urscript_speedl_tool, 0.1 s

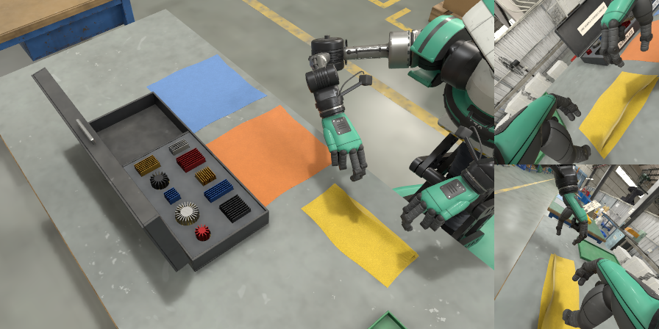R 226 867 724, 12 98 -15, 31 -18 -94, 52, tips 15 14 125, 24 81 126, 6 80 126, -10 41 66, -21 39 59. L 361 871 571, -13 99 -5, 94 14 30, 52, tips 15 -13 125, 24 -80 125, 7 -80 125, -10 -40 66, -22 -39 60. Base. Camera 1003, -2 76 65, 100 2 0

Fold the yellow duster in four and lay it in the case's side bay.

speedl(in_tool([0.038, 0.078, 0.025, 0.33, -0.09, -0.33]), a=5) # right
rq_move(117) # right
set_thumb([0.000, 0.000, 0.000]) # right
set_index([0.000, 0.000, 0.000]) # right
set_middle([0.000, 0.000, 0.000]) # right
set_ring([0.000, 0.000, 0.000]) # right
set_little([0.000, 0.000, 0.000]) # right
speedl(in_tool([-0.001, 0.005, 0.004, 0.00, 0.00, 0.00]), a=5) # left
rq_move(116) # left
set_thumb([0.000, 0.000, 0.000]) # left
set_index([0.000, 0.000, 0.000]) # left
set_middle([0.000, 0.000, 0.000]) # left
set_ring([0.000, 0.000, 0.000]) # left
set_little([0.000, 0.000, 0.000]) # left
set_base([0.000, 0.000, 0.00])
